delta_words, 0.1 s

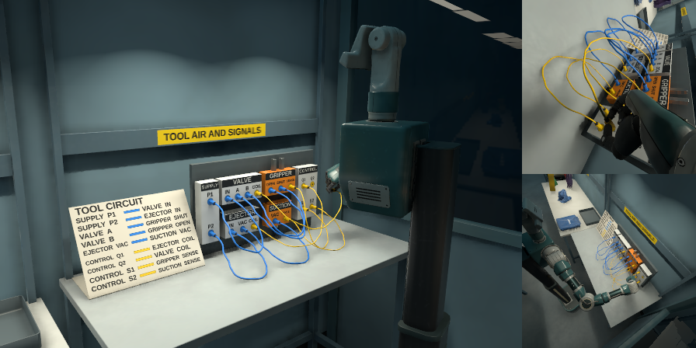R 317 452 1791, -15 83 54, -82 20 -54, 3, tips 17 34 107, 19 58 109, 7 45 62, -10 43 55, -22 42 51. Base. Camera 661, 0 21 98, 100 -1 0

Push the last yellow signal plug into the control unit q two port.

R left 25 down 3 away 26 tipnear 1 ccw 5 tipleft 2 close 3t502518490i503482487m500500500r500500500l500500500 B500500500
